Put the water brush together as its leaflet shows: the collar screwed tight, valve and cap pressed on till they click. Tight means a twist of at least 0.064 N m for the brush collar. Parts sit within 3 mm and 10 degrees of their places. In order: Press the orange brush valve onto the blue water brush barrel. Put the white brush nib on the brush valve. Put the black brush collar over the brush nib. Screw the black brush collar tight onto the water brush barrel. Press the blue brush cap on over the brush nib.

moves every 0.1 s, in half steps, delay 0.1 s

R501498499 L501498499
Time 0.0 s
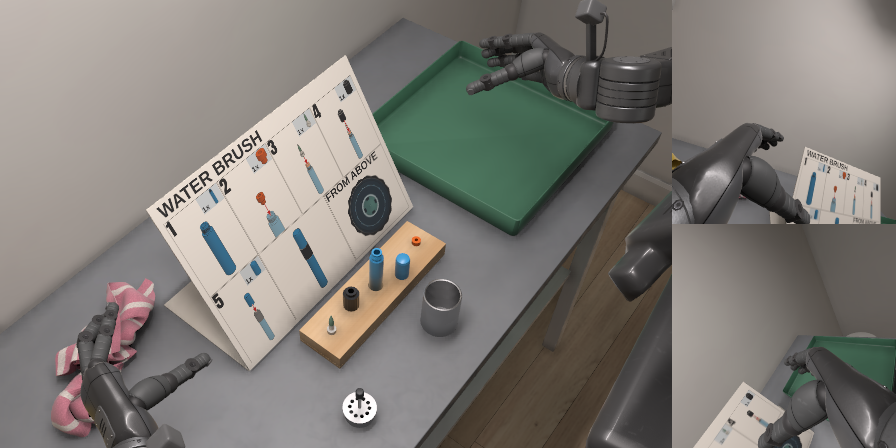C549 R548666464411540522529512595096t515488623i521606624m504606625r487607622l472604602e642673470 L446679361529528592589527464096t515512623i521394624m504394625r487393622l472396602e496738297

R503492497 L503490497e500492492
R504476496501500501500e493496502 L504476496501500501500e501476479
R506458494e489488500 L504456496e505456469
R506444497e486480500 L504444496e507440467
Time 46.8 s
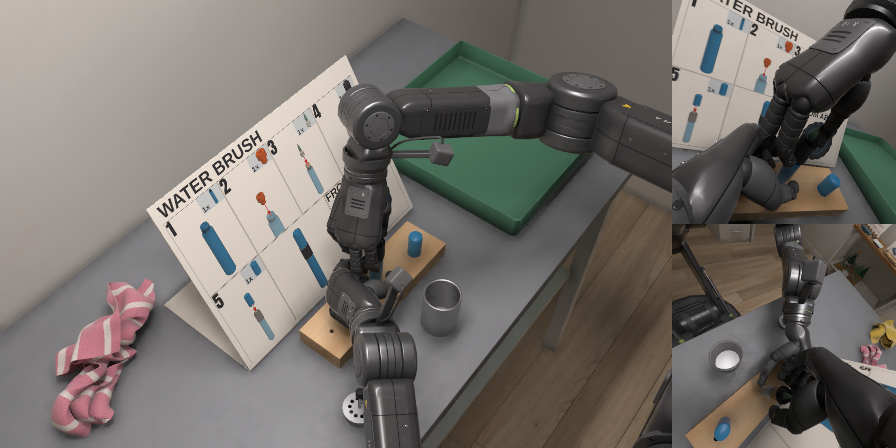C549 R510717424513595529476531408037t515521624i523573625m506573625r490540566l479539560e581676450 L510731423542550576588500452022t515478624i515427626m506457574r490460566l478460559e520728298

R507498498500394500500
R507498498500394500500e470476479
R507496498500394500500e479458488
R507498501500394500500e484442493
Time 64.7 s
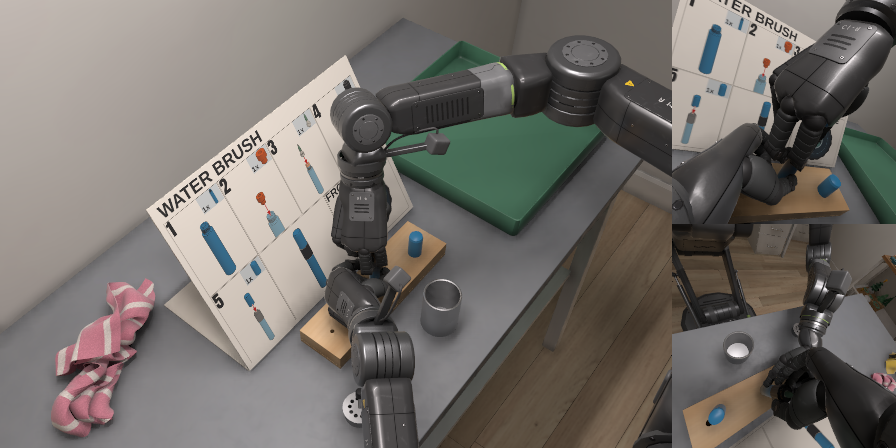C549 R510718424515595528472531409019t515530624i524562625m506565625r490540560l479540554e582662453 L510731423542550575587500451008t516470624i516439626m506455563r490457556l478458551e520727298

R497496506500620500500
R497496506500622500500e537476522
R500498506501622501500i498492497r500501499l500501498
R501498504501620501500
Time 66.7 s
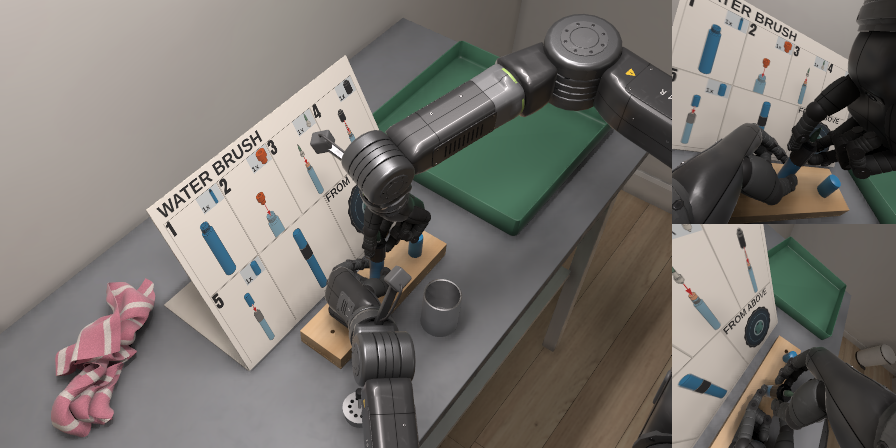C549 R511718425476595480561530574019t515530624i524563625m507565625r490543556l478541551e576653448 L510731423542550575587500451008t516470624i516439626m506455563r490457556l478458551e520727298

hold
R501496499499498501500t501508498i499496499m500495498
R501496499499496501500t501500500i500499500m500499500
Rt500499500i500501500m500501500
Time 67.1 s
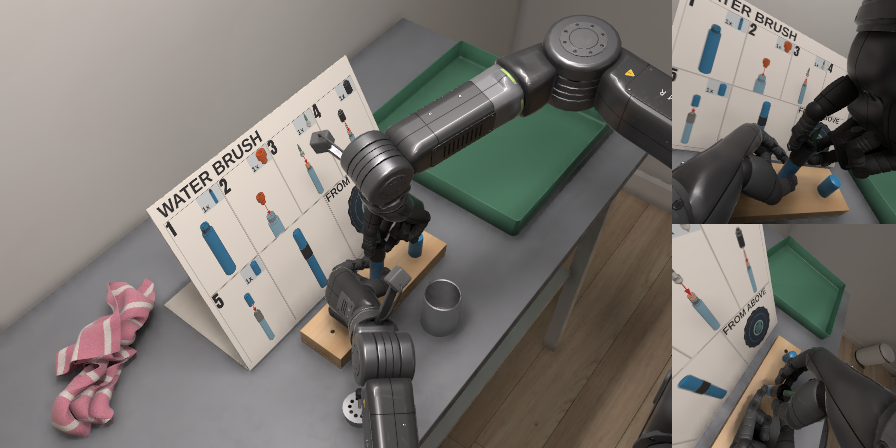C549 R511718425476595480561531573020t515529624i524563625m507565625r490543556l478541551e576653448 L510731423542550575587500451008t516470624i516439626m506455563r490457556l478458551e520727298

R503498500500492500500t500499500i500502500m500502500
R501498501500474500500t500499500i500502500m500503500
R500498503500448500500t500498500i500503500m500503500
R497498503500418500500t500494500i500506500m500504500r500498503l500500502
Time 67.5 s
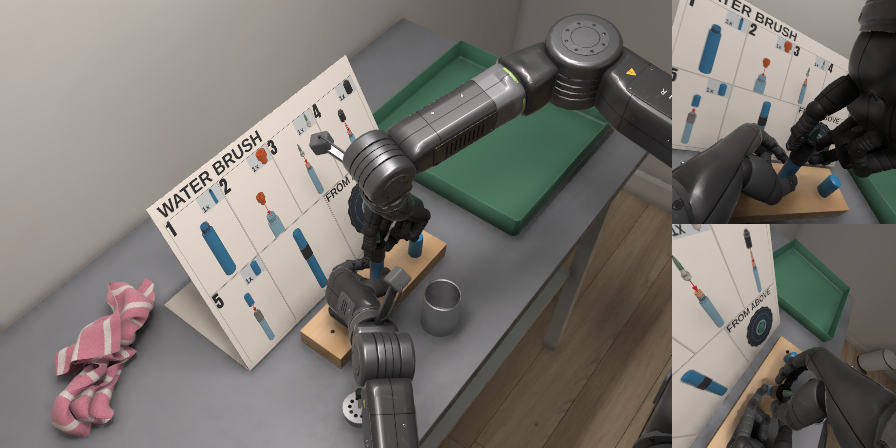C549 R511718425478595478555531578024t515527624i524565626m507568625r490543556l478541551e576653449 L510731423542550575587500451008t516470624i516439626m506455563r490457556l478458551e520727298

R496498501500396500500r500497504l500499503e529492522 Lt501481494i503521492
R496498501500386500500r500498506l501498506
R496498499500382500500t500499500r500499505e539492526
R494496497500382500500i499501500r500500504l500500503
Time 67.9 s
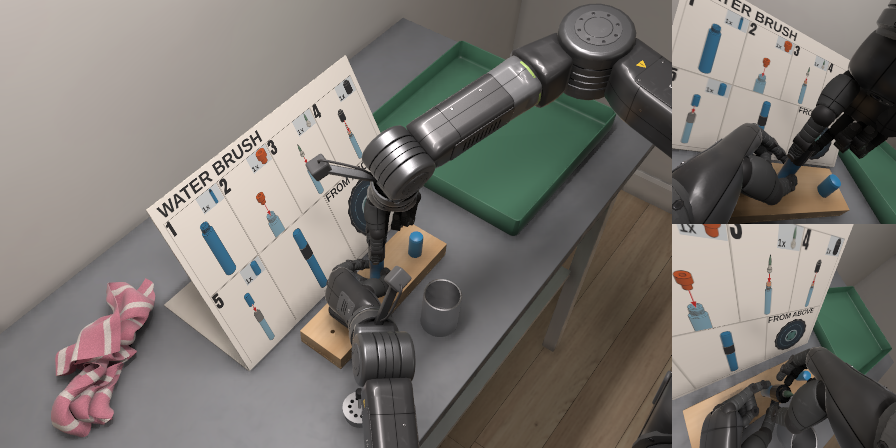C549 R510718425499595469488531594035t515522624i524571626m507571625r490540562l479540555e583651454 L510731423543550575587500451008t516470624i516439626m506455563r490457556l478458551e520728299

R496496496499382501500m499500500l500500502
R497498494499382501500r500500502l500500502e533508521
R499498496500382503500r500500502
R497498494501380501500
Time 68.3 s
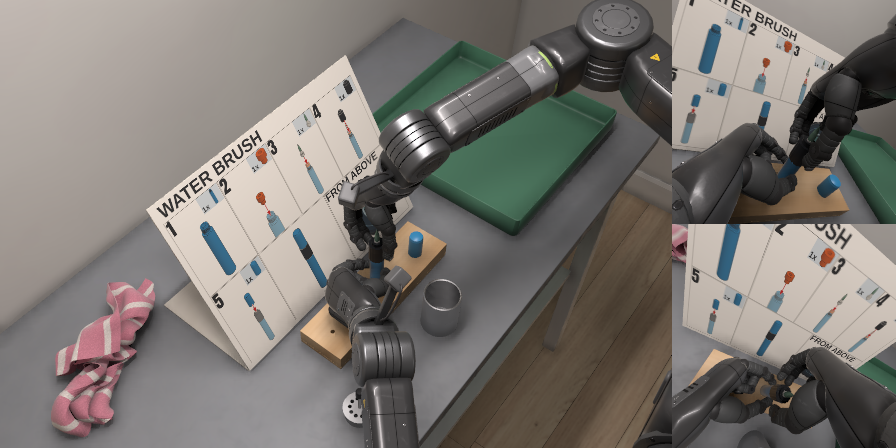C549 R510718425522595477424531557035t515522624i523572626m506572625r490540565l478540559e589652458 L510731423542550575587500451008t516470624i516439626m506455563r490457556l478458551e520727298

R498498493500382500500
R500498492500382500500
R501498493500380500500e489522495
R503498491500380500500
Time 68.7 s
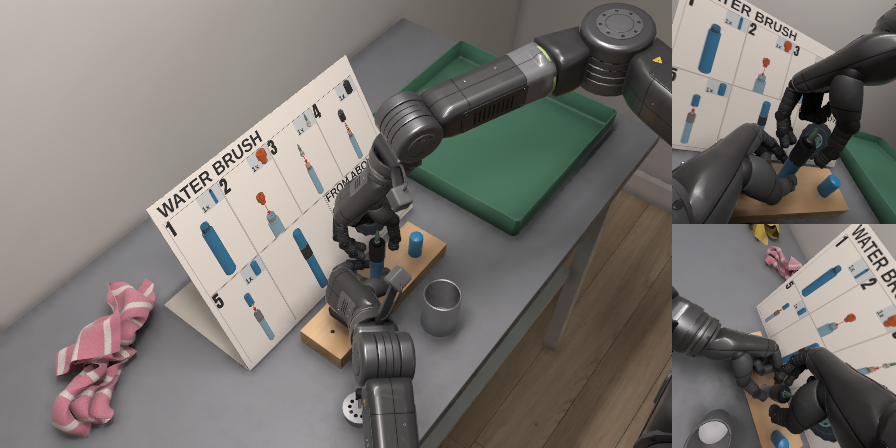C549 R510718424532595500406531484035t515522624i523572626m506572625r490540566l478540559e589657458 L510731423542550575587500451008t516470624i516439626m506455563r490457556l478458551e520727298

R503498491499382501500
R504498493499382501500e467520479
R506498494500382500500e461512474
R507498496501380501500e459508471
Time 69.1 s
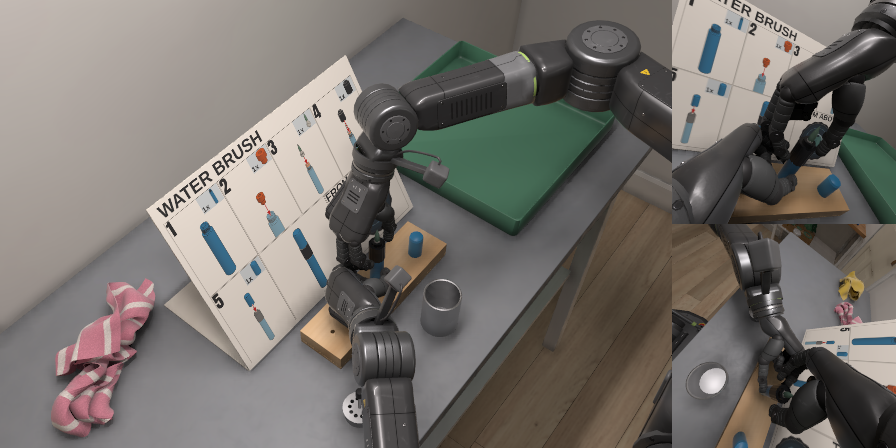C549 R510718424522595522446531422035t515522624i523572626m506572625r490540566l478540559e583661454 L510731423542550575587500451008t516470624i516439626m506455563r490457556l478458551e520727298

R508498494500380500500e458508468
R508498497500380500500e461504468
R508498500500380500500e463500469
R507498501500382500500
